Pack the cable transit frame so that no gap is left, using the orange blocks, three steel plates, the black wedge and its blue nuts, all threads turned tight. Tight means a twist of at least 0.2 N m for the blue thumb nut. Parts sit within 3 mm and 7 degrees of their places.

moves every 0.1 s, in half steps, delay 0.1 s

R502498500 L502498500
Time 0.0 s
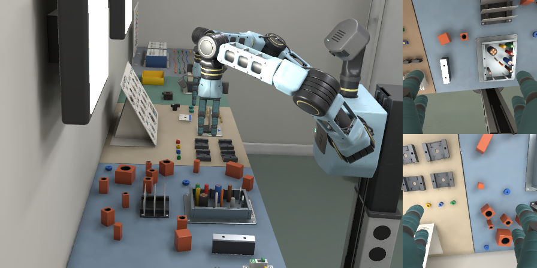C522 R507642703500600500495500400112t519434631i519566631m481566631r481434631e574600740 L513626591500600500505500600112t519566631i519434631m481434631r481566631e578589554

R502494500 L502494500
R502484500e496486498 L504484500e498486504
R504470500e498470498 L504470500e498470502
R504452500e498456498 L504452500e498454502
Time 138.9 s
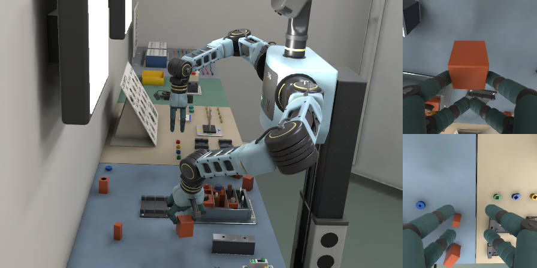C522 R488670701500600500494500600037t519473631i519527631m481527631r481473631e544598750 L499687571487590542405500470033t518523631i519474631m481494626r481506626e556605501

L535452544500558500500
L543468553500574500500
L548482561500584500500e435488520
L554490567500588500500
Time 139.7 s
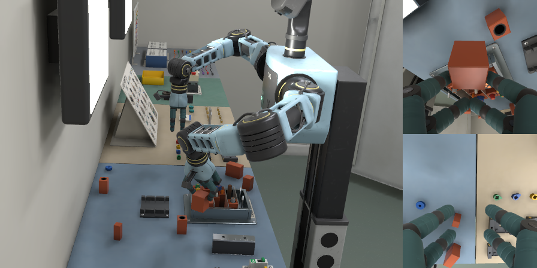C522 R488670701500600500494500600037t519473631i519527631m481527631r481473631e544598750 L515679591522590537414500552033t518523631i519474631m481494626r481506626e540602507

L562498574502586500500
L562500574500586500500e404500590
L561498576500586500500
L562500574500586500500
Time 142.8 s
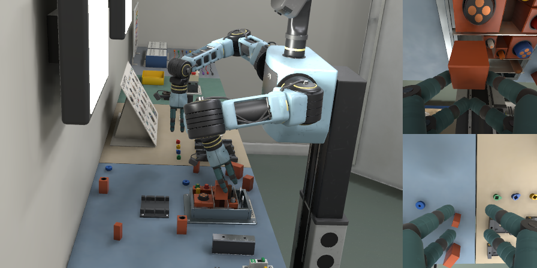C522 R488671701500600500494500600037t519473631i519527631m481527631r481473631e544598750 L534684614542591500495502600033t518523631i519474631m481494626r481506626e510606543

L502512498
L502512498
L502512498
L502514498
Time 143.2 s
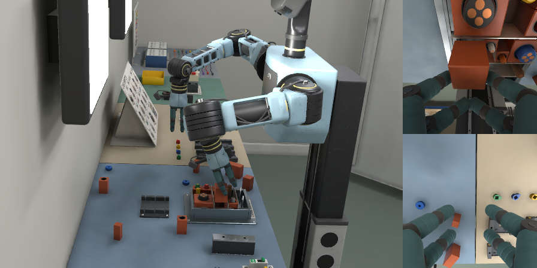C522 R488671702500600500494500600037t519473631i519527631m481527631r481473631e544598750 L534687614543591500495502600033t518523631i519474631m481494626r481506626e510608543

L502514498
L502514498
L502512498
L502512498
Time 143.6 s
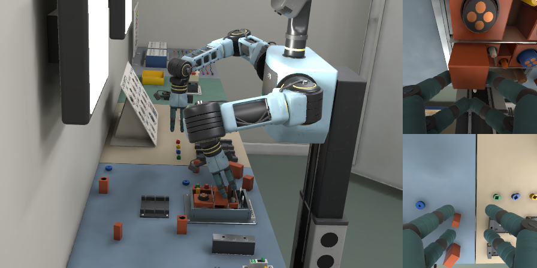C522 R488671702500600500494500600037t519473631i519527631m481527631r481473631e544598750 L533689614542591500495502600033t518523631i519474631m481494626r481506626e510609544

L502512498
L502514498
L502514498
L502514498
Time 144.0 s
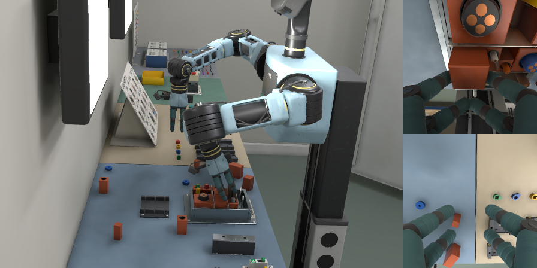C522 R488671702500600500494500600037t519473631i519527631m481527631r481473631e544598750 L534691614543591500495502600033t518523631i519474631m481494626r481506626e510610544

L502514498
L502512498
L502512498
L502512498
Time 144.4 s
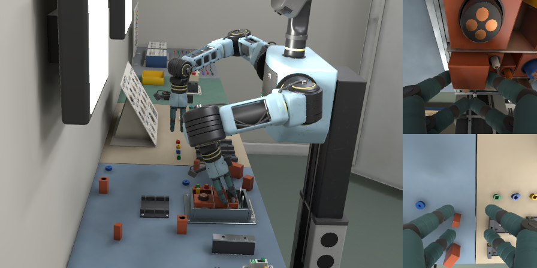C522 R488671702500600500494500600037t519473631i519527631m481527631r481473631e544598750 L534694614542591500495502600033t518523631i519474631m481494626r481506626e510612544

L502514498
L502514498
L502512498
L502498498
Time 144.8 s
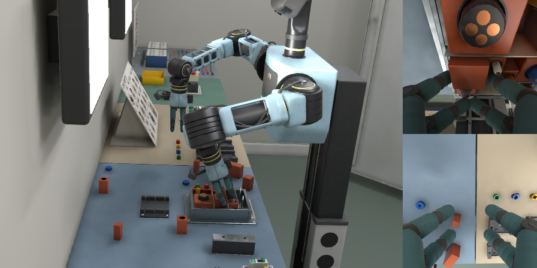C522 R488670702500600500494500600037t519473631i519527631m481527631r481473631e544598750 L534696614543590500495502600033t518523631i519474631m481494625r481506626e510613545

hold
hold
hold
hold
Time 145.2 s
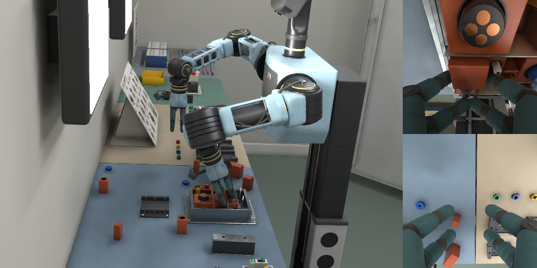C522 R487671702500600500494500600037t519473631i519527631m481527631r481473631e544598750 L534696614543591500495502600033t518523631i519474631m481494625r481506626e510613545

hold
L502500496t500486496i500525491m500505498
L502500494t500494499i500511497m500502499r500498499
Lt500501500i500499500m500499500r500501500
Lt500503500i500497500m500497500r500503500
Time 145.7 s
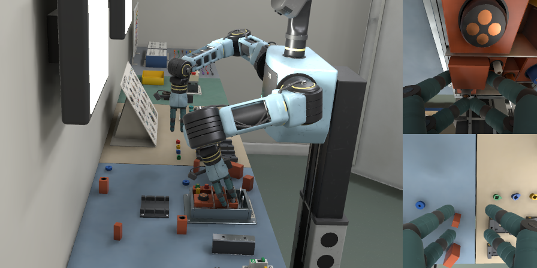C522 R488671702500600500494500600037t519473631i519527631m481527631r481473631e544598750 L534696614542591501495502600034t518524631i519474631m481494625r481506626e510613545

Lt500504500i500495500m500495501r500504501
Lt500509500i500490500m500480504r500517503
Lt500509500i500494500m500474505r500519504
Lt500504500i500498500m500475505r500518504
